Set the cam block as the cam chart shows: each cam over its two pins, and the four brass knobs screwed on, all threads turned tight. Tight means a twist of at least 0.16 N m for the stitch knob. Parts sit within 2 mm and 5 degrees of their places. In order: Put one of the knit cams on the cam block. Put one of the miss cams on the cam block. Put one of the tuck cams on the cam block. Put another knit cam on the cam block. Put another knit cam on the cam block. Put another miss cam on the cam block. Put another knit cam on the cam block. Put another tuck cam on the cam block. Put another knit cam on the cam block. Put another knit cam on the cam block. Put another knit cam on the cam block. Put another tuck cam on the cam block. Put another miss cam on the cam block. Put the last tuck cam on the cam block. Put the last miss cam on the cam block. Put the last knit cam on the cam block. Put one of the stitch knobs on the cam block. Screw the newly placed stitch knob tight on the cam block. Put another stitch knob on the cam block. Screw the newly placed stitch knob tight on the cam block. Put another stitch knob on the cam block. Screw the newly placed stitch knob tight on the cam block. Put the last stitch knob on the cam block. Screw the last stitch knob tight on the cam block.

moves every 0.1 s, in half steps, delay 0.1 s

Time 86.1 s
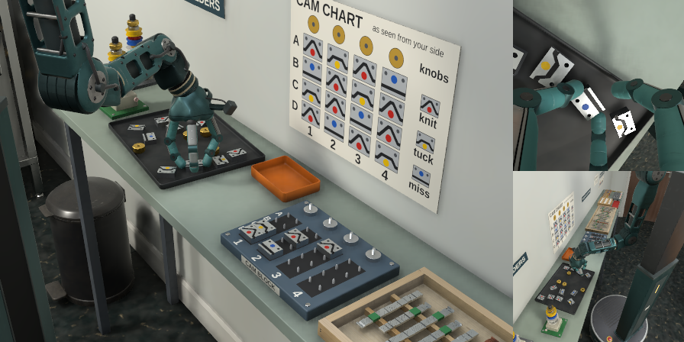C530 R466676563503596474418487444034t500472652i518510649m476514652e426608508

R500468500t500515494i491495496m519489492
R500462500t500509497i502501502m512493495
R500474500t500510497m513492495
Ri503502503
Ri501500501
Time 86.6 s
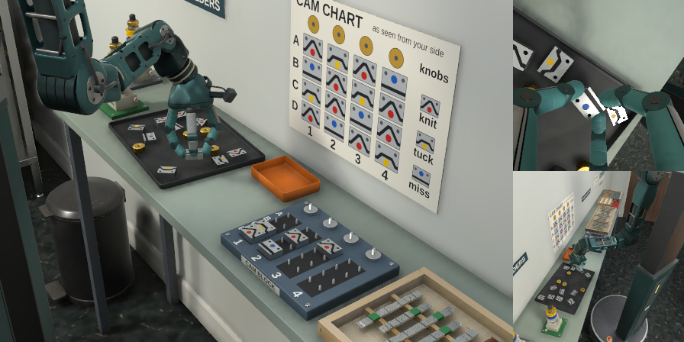C530 R466669563503597474418487444028t500472652i511506647m477514652e426608507

Ri501501500m512493495
R502498499t500508497i503502501m509494496
R507490492500506500500t500507498i504502502m508495497
R515484484502512499500t500506498i504502502m507495497
R522478476502518499500t500507498i502501501m508495497
R528474466500522500500m508495497
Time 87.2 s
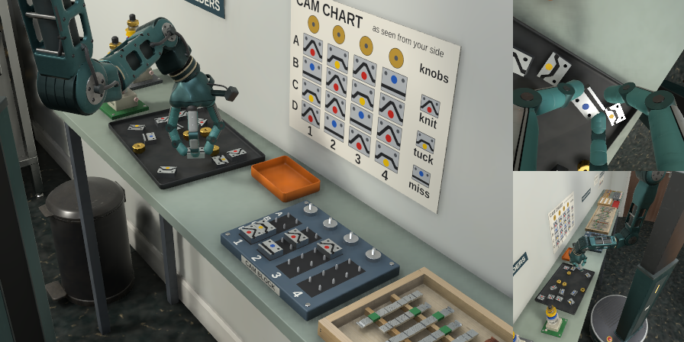C530 R469666560501597475414488451032t500472652i515509649m476514652e426608506

R536472459500528500500m508494497
R541474452500532500500
R546478443498534501500
R550482434497536499500
R554486428497540499500
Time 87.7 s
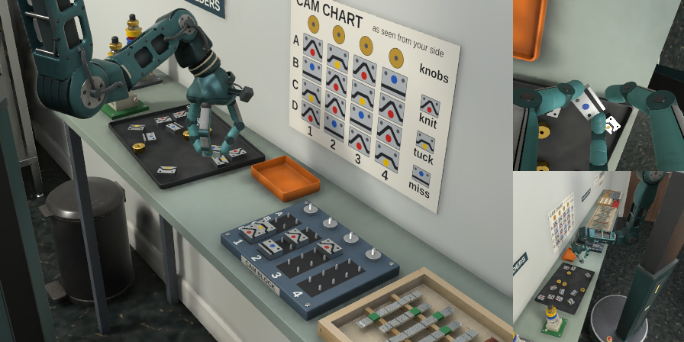C530 R480660546493597475403487478032t500472652i515509649m476514652e427608505

R555492425497540499500
R554496423497540499500m507495497
R553502421496540497500
R551506420498538496500
R549510421498536496500
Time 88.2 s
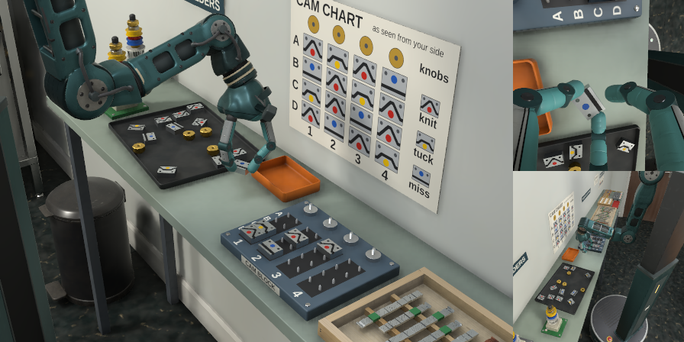C530 R494659525485596478402488516032t500473652i515509649m476514652e430608505

R544514426498532496500
R541520432499528498500
R533524440501524497500
R526524448502522499500
R520520459500516500500
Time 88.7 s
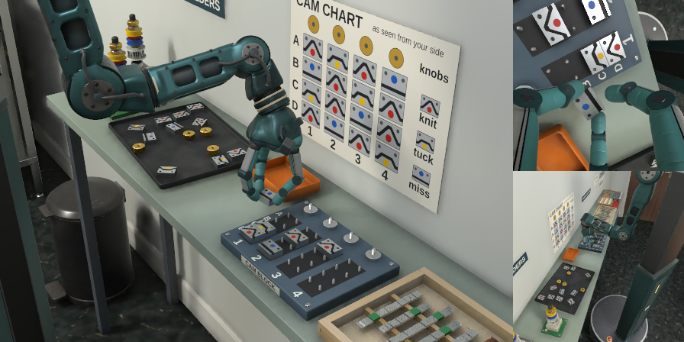C530 R503664509481597483408489539032t500473652i515509649m476514652e436607504

R515516471500510500500
R507510483499506498500
hold
Ri501501500m507494497
Rm507494497
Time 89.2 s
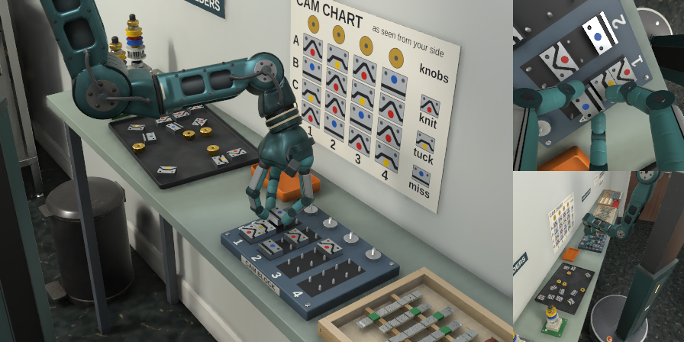C530 R506667504480597485411489545032t500473652i515509649m476514652e438607504

R500500500m507494497
R500506500501496502500m508494497
R500512500t500507497i499499500m508494497
R500514500501498502500t500508497m509493497
R500514500m509493496
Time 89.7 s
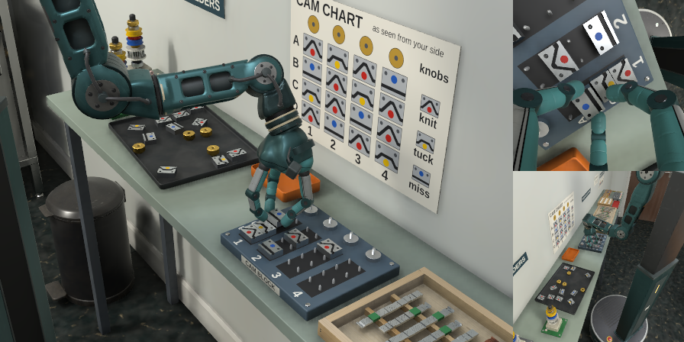C530 R506669504480597485411488544033t500473652i516509649m476514652e438607504

R500512500i499499499m509493496
R500510500m509493497
R500506500t500507498m509494497
Ri501500501m508494497
Rm508494497
